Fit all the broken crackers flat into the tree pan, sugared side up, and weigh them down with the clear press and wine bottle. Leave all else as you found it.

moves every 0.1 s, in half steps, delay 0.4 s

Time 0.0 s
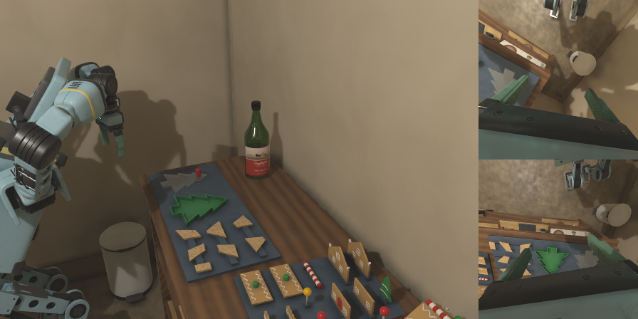C526 R393645566499600500437500578110e368608496 L366659654500600500437501578110e301623691

hold
B504499500
B514496501
B528493502
B542490503
B552487504
B558486505
B559486505
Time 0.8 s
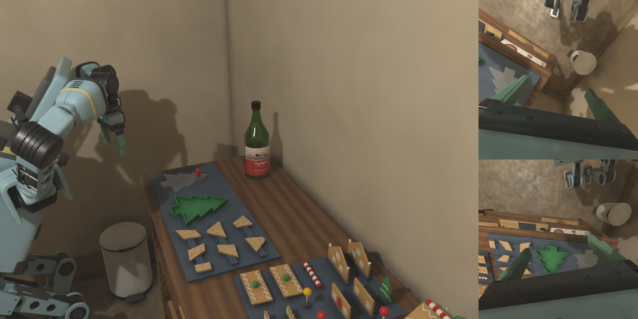C526 R395644567500600500437500577110e370608497 L369658655501600500437501578110e303623692

B556486504
B549488503
B540490503
B528493502
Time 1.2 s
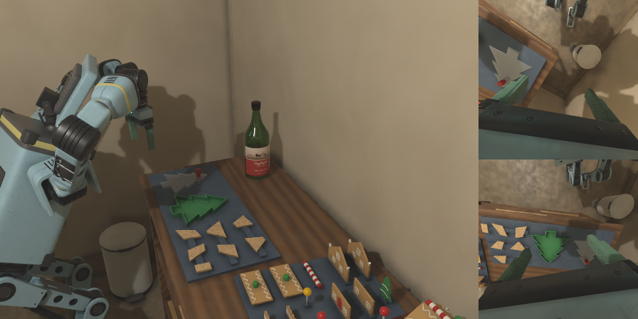C526 R418645579500600500436500577110e390608507 L390659666500600500436500577110e321623701

B513496501
hold
hold
hold
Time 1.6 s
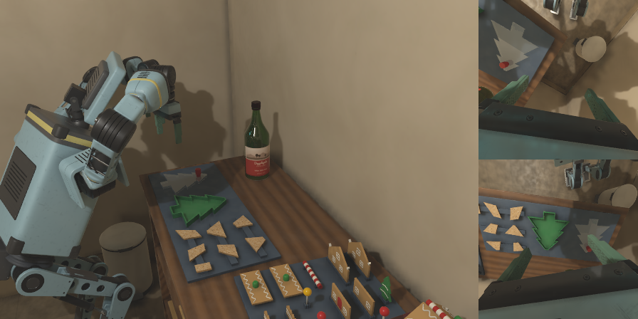C526 R437645589499600500435500576110e411608517 L408659677500600499435500576110e340623711

hold
hold
hold
hold
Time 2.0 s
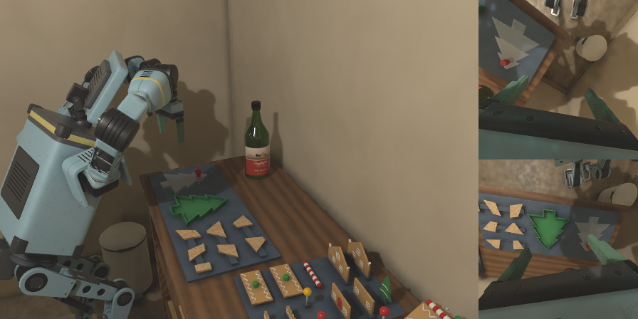C526 R437644589500600500435500576110e414608519 L409658677500600500435500576110e343623712

R501506490500510500500
R509516477500526500460
R519532448500558500460
R526548421500586500460e471534442
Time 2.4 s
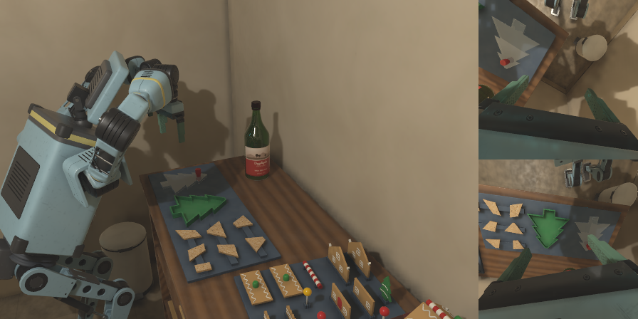C526 R438644590500600500435500576110e414608519 L409659677500600500435500576110e343623712

R529558404500604500460e456538433
R530562400500610500467e448536439
R533562400500612500500e439526450
R531562398499612499500e444528455
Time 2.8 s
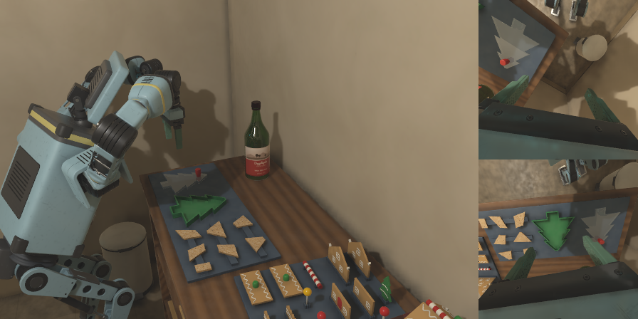C526 R440649582499600500461500592086e413611514 L409659677500600499435501576110e343623712

R531562398499612499500e451528462
R533562397499614499500e458532466
R533562394499616499500e463536469
R533562397500614500500e470534473
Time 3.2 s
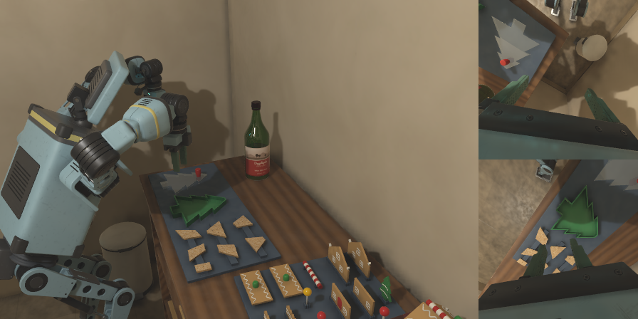C526 R447663561499600501540499592045e402619501 L409659677500600499435501576110e343623712

R533562397499614501500e476528479
R533562397497614500500e479510490
R531564395497614500500e483494500
R531566395499614499500
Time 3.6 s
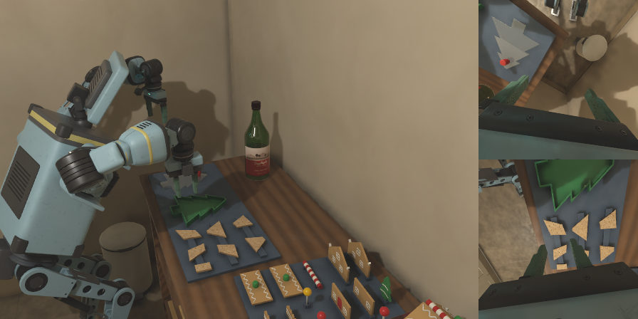C526 R454676540500600501595500532045e393626493 L409659677500600499435501576110e343623712

R533574397499612499500
R531578401497606500500
R524566419497584500500
R517548443496558499500
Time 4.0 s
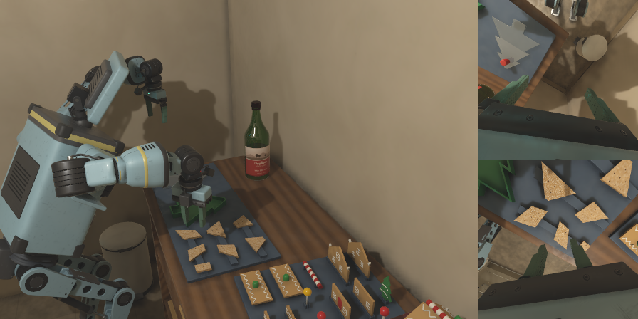C526 R461690518499600501587501451045e389629491 L409659677500600500435501576110e343623712

R510524470497530497500
R504506490499510499500
hold
hold
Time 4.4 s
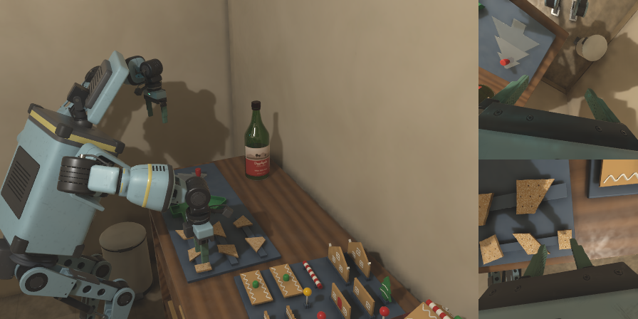C526 R466704502499600501541501409045e393629492 L409659677500600500435501576110e343623712

hold
R499504499
R496508499500502500500
R496514499
R499518499
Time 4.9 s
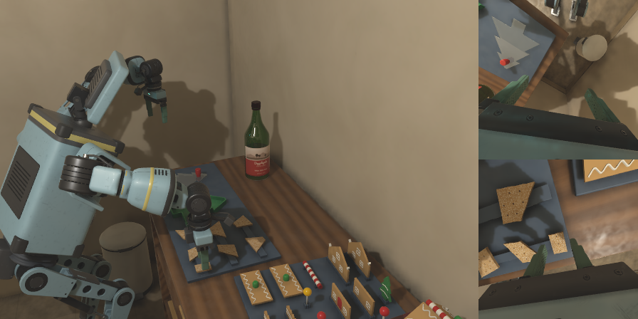C526 R467707498500600500528500404045e394629492 L409659677500600500435501576110e343623712

R500516500
R500510500
hold
hold
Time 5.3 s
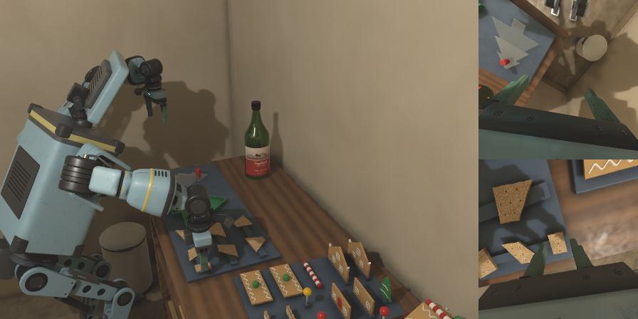C526 R467709498500600500527500404045e394629492 L409659677500600500435501576110e343623712

R500500500500500500482
hold
hold
hold
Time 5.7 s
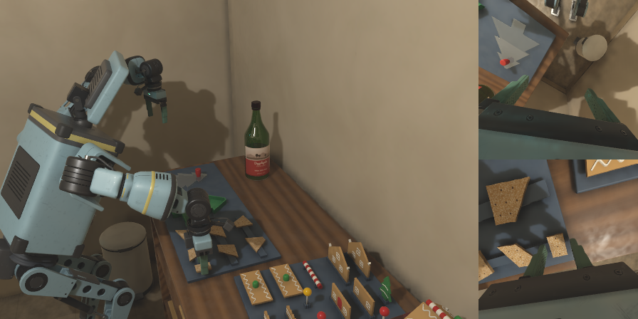C526 R467711498500600500527500404045e395629492 L409659677500600500435501576110e343623712

hold
hold
hold
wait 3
R500494500
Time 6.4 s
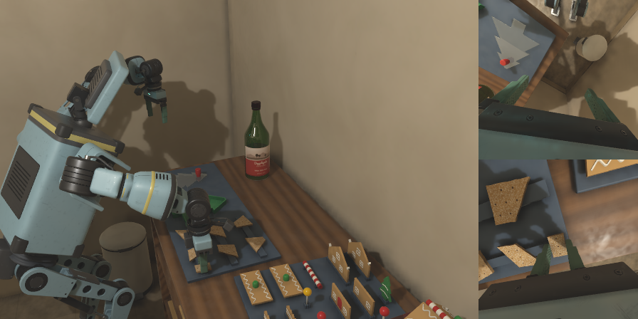C526 R467711498500600500527500404029e395629492 L409659677500600500435501576110e343623712

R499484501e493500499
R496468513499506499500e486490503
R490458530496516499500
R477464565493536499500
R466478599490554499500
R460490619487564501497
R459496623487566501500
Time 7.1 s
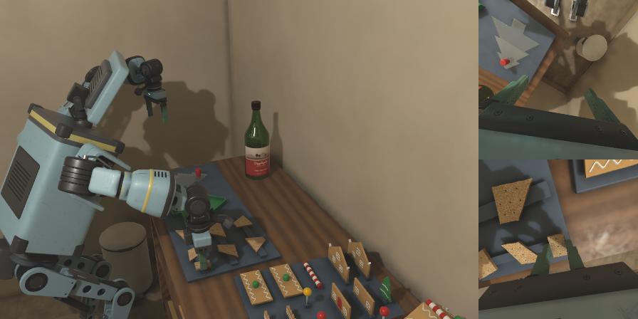C526 R466708499500600500525500403029e393629492 L409659677500600500435500576110e343623712

R456500629487570504500
R453500629489570506500
R453502629490568507500e555470561
R454502624490566507500e564502530
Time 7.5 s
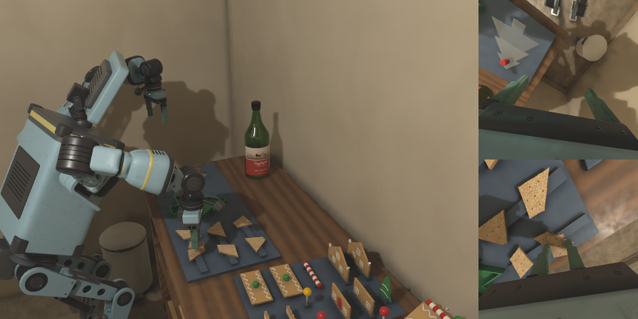C526 R460702517499600492491492401029e393616500 L409659677500600500435500576110e343623712

R454508624493566510500e579528512
R453514626494568511500e595544510
R460516613494560511500e589548513
R467516595497550508500e568530529
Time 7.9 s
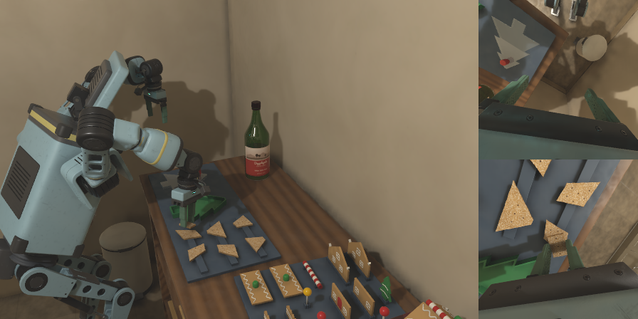C526 R450702544490598484445481419029e403605515 L409659677500600500435500576110e343623712

R479512561500532506500
R491504528501516504500
hold
hold
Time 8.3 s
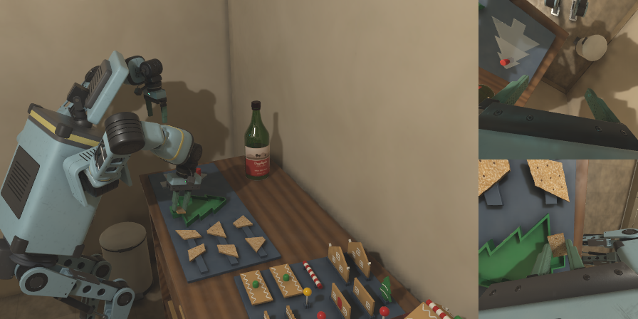C526 R440704569476596485416472454029e421612519 L409659677500600500435500576110e343623712

hold
hold
hold
hold
